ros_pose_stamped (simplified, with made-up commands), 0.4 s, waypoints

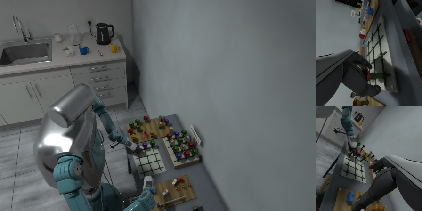R 412 -186 193, 5 25 -97, 19 95 26, 96, tips 15 -12 123, 21 106 124, 4 106 125. L 359 181 38, 45 35 -82, -74 66 -12, 51, tips 15 -14 124, 21 -80 125, 5 -80 125. Base. Camera 343 -749 1424, 11 70 -70, 99 -9 6
right_pose: {position: {x: 0.4125, y: -0.1856, z: 0.1927}, orientation: {x: 0.097, y: 0.987, z: 0.129, w: 0.013}}
right_gripper: {position: 0.0960}
right_thumb: {thumb_x: 0.0151, thumb_y: -0.0120, thumb_z: 0.1231}
right_index: {index_x: 0.0212, index_y: 0.1057, index_z: 0.1242}
right_middle: {middle_x: 0.0040, middle_y: 0.1063, middle_z: 0.1253}
left_pose: {position: {x: 0.3585, y: 0.1807, z: 0.0376}, orientation: {x: -0.405, y: 0.863, z: 0.066, w: 0.294}}
left_gripper: {position: 0.0512}
left_thumb: {thumb_x: 0.0150, thumb_y: -0.0137, thumb_z: 0.1241}
left_index: {index_x: 0.0214, index_y: -0.0798, index_z: 0.1255}
left_middle: {middle_x: 0.0045, middle_y: -0.0800, middle_z: 0.1249}
base: {forward: 0.0000, left: 0.0000, turn_left: 0.000}

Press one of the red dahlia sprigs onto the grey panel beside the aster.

right_pose: {position: {x: 0.4127, y: -0.1857, z: 0.1926}, orientation: {x: 0.097, y: 0.987, z: 0.129, w: 0.013}}
right_thumb: {thumb_x: 0.0150, thumb_y: -0.0120, thumb_z: 0.1231}
right_index: {index_x: 0.0212, index_y: 0.1056, index_z: 0.1243}
left_pose: {position: {x: 0.3584, y: 0.1805, z: 0.0395}, orientation: {x: -0.405, y: 0.863, z: 0.066, w: 0.294}}
left_gripper: {position: 0.0513}
left_thumb: {thumb_x: 0.0151, thumb_y: -0.0138, thumb_z: 0.1242}
left_index: {index_x: 0.0212, index_y: -0.0793, index_z: 0.1255}
left_middle: {middle_x: 0.0046, middle_y: -0.0793, middle_z: 0.1249}
base: {forward: -0.0001, left: 0.0002, turn_left: 0.000}
